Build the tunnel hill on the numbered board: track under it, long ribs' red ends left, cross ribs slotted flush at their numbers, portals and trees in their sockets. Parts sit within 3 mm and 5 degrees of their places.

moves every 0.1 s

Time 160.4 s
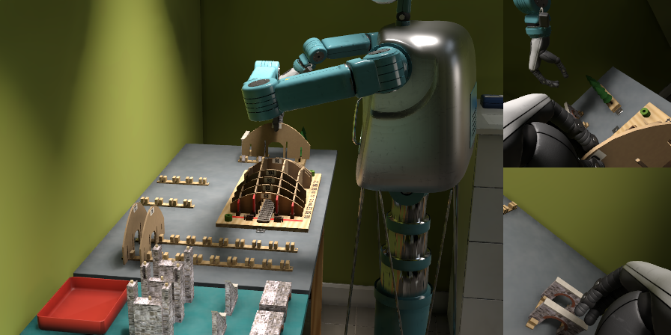C518 R524652890500600500406500535026t515527624i524567626m507567626e618596897 L515649810501600507484507401000t515462624i524447626m507447625e502604712

L499519499
L500523500
L500524500
L500525500
L500525500
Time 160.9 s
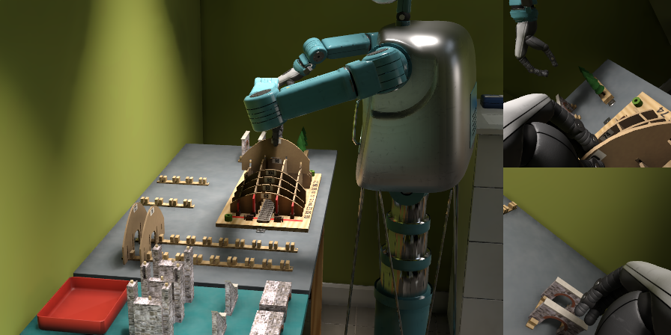C518 R524652890500600500406500535026t515527624i524567626m507567626e618596897 L515661810501600507485507401000t516462624i524447626m507447625e504611712

L500524501
L500521500
L500515499500500500500
hold
hold
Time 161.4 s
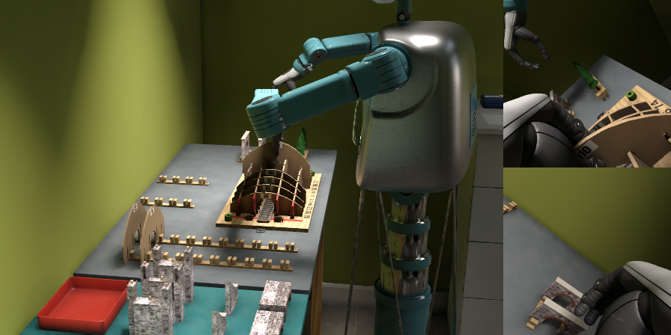C518 R524652890500600500406500535026t515527624i524567626m507567626e618596897 L515668810501600508484508402000t516462624i524447626m507447625e506615712

hold
hold
L499490500
L499480500
L500472500e494483499
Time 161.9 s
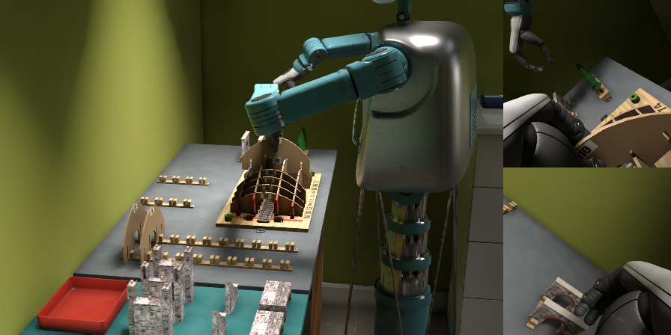C518 R524652890500600500406500535026t515527624i524567626m507567626e618596897 L515663810501600507485508401000t516462624i524447626m507447625e505613712

L501470500
L500471500
L500476501t499491497i499506498
L500486500
hold
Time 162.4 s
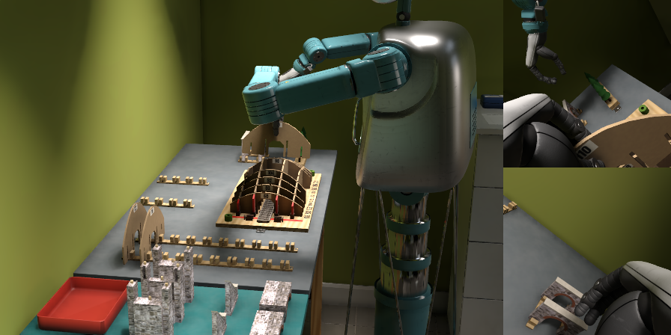C518 R524652890500600500406500535026t515527624i524567626m507567626e618596897 L515651810501600507485508401000t516462624i524447626m507447625e503606712

hold
hold
L498503500501501497500
L496507500502501495500
L497513500502500497500
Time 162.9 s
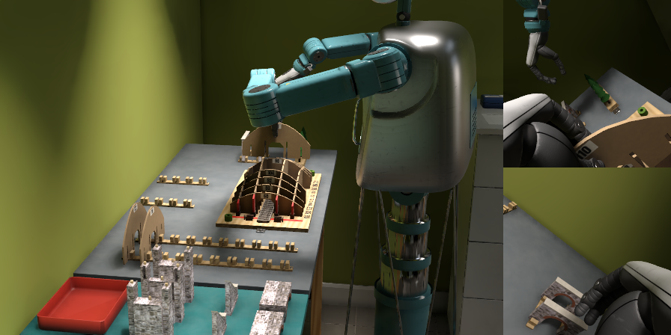C518 R524652890500600500406500535026t515527624i524567626m507567626e618596897 L514653810505599509484510402000t516462624i524447626m507447625e503608711

L499518500
L500523500
L500525500
L500526500
L500525500
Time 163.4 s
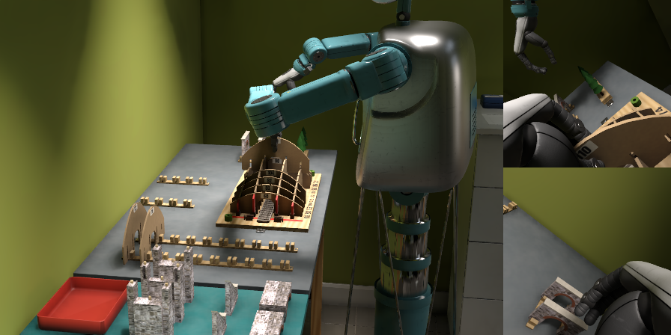C518 R524652890500600500406500535026t515527624i524567626m507567626e618596897 L514666810505599510484510402000t516462624i524447626m507447625e506614711

L501523500
L500521500
L500513500
hold
hold
hold
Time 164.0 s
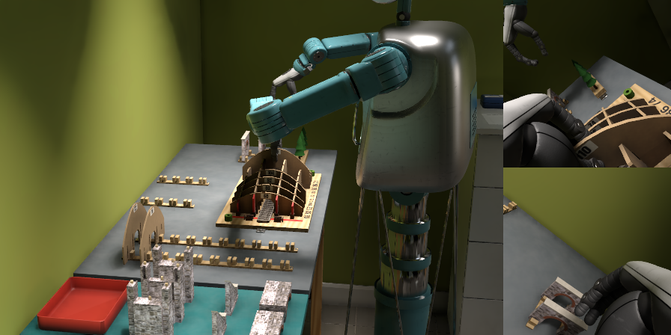C518 R524652890500600500406500535026t515527624i524567626m507567626e618596897 L514673810505599510484510402000t516462624i524447626m507447625e507618711

hold
L500504500
L500509500e501501501
L500512500e501502502
L500511500
L500511500
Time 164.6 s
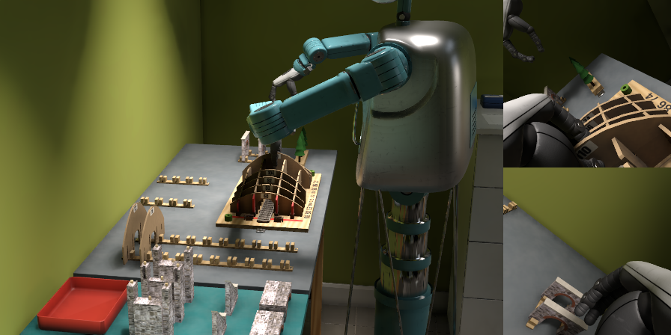C518 R524652890500600500406500535026t515527624i524567626m507567626e618596897 L514677810505599510484510402000t516462624i524447626m507447625e508620712

L500511500t500493498i499504498m499504498
L500507500t500498499i500501499m500501499
Lt500501500i500499500m500499500
Lt500501500i500499500m500498500
Lt500502500i499498500m500498500
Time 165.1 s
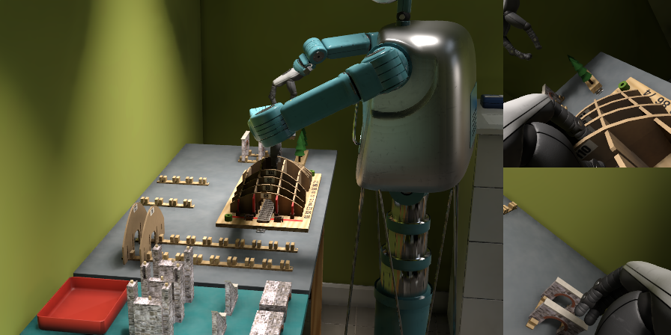C518 R524652890500600500406500535026t515527624i524567626m507567626e618596897 L514679810505599510484511402002t516463624i525446626m507446625e509621712

Lt500503500i500498500m500497500
Lt500504500i500497500m500495500
Lt500502500m500495500
Lt500499500m500494500
hold
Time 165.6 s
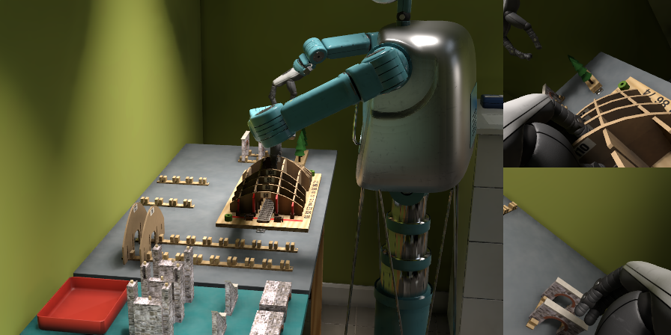C518 R524652890500600500406500535026t515527624i524567626m507567626e618596897 L514680810505599511484511402007t516465624i525443626m507444624e509621712

Lm501494501
hold
hold
L501495502t500501500i499497500m500492502
L501487502m500491502
L500481502t499502500i499498499
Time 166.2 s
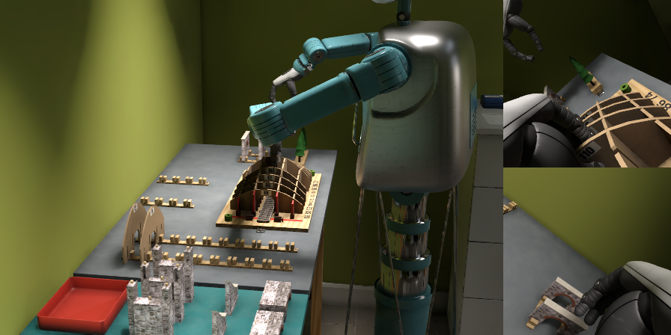C518 R524652890500600500406500535026t515527624i524567626m507567626e618596897 L514676810505599510484511402011t516465624i524440626m507439625e508620711

L500480501m499495501
L500481500m499500500
L500483500m499504499
L500490500m500505499
hold
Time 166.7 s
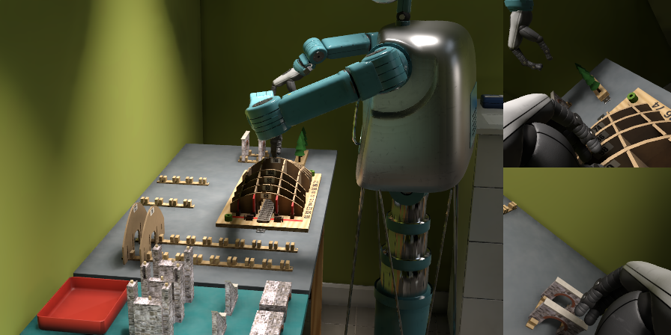C518 R524652890500600500406500535026t515527624i524567626m507567626e618596897 L514669810505599510484510402012t515466624i524440625m506439625e506616711

Li500501500
hold
hold
L500491500
L498481498500499500500t500502500i500498500m500498500
L489480486500494500500
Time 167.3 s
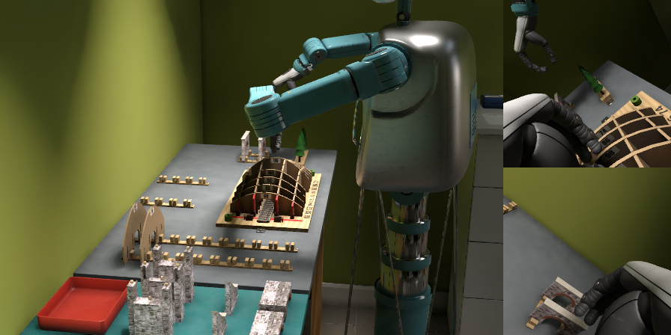C518 R524652890500600500406500535026t515527624i524567626m507567626e618596897 L513663810505599510486511402012t515467624i524440625m506439625e506614711

L479485471500488500500
L471493461500484500500e501490460
L467500457499483499500
L466504456499482499500
L467504456499481500500
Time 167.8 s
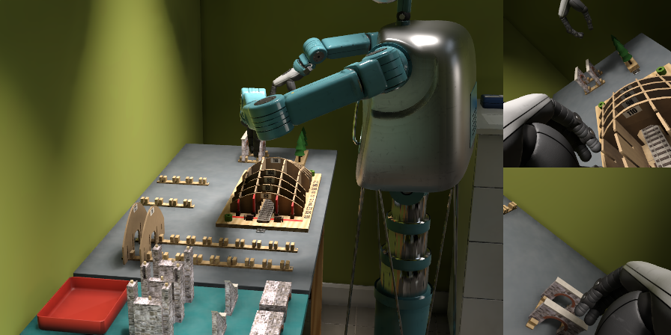C518 R524652890500600500406500535026t515527624i524567626m507567626e618596897 L497662789502599510516510402015t515468624i524439625m506438625e507610691

L467503455499481501500
L466503455499482500500
L466503456499482500500
L466504456499482500500
L467504456499482500500
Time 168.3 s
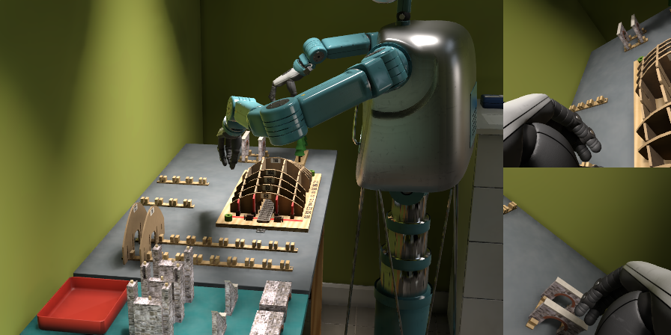C518 R524652890500600500406500535026t515527624i524567626m507567626e618596897 L478663765499600509548508413015t515468624i524439625m506438625e514608673

L466503456499481500500e511491478
L466503456499481500500
L466503456499482501500
L466503456499482501500
L466503456499481500500
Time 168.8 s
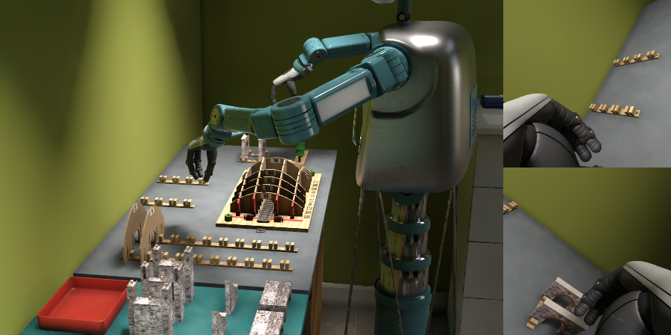C518 R524652890500600500406500535026t515527624i524567626m507567626e618596897 L460665741496600507575508434015t515468624i524439625m506438625e519605663

L466503455499481500500
L466503456499482500500
L467504456499482501500
L467503456499481501500e500497499
L466503456499481501500
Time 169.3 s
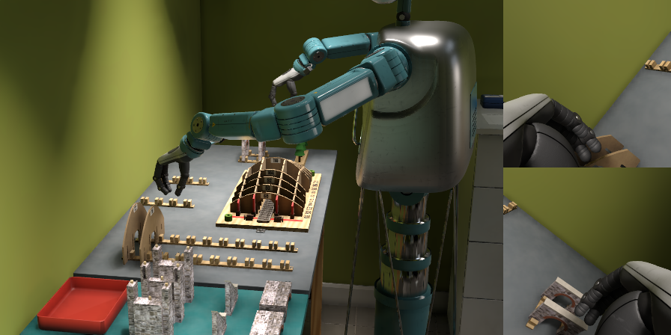C518 R524652890500600500406500535026t515527624i524567626m507567626e618596897 L441667718494600504593507463015t515468624i524439625m506438625e521604661

L467502458499482500500
L473503466499486500500
L480502475499489501500
L489501486499494501500
hold
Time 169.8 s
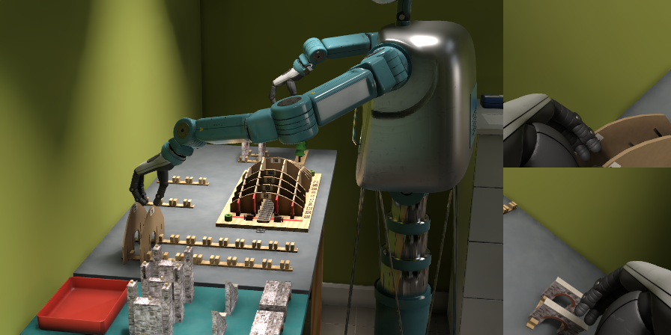C518 R524652890500600500406500535026t515527624i524567626m507567626e618596897 L430668704493600502598507482015t515468624i524439625m506438625e519605663

hold
hold
hold
L501508500
L502516500
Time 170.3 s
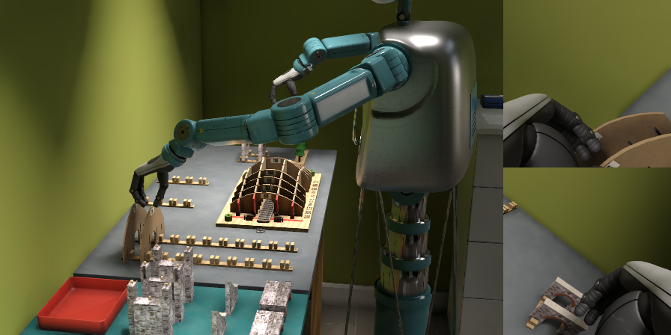C518 R524652890500600500406500535026t515527624i524567626m507567626e618596897 L431670704493600501598507482015t515468624i524439625m506438625e519605663

L502519500
L500516500t500498500i500502500m500502500
L500510500t500495500i500504500m500505500
L500505500i500504500
Lt500496500i500505500m500505500
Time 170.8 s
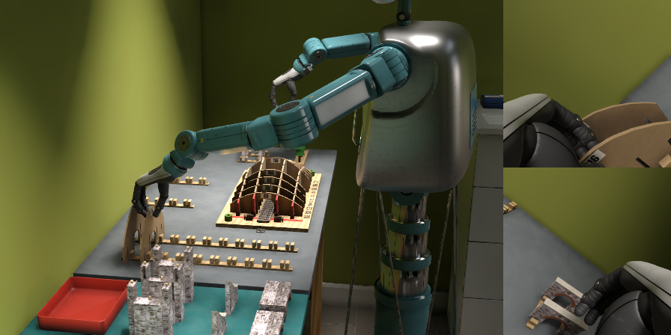C518 R524652890500600500406500535026t515527624i524567626m507567626e618596897 L431676704493600501598507482007t515464624i524442625m506442625e519608665

Lt500496500i500505500m500505500
Lt500496500i500505500m500505500
Lt500496500i500505500m500505500
Lt500498499i500501499m500501499
L500497500t501494497i499502498m500502498
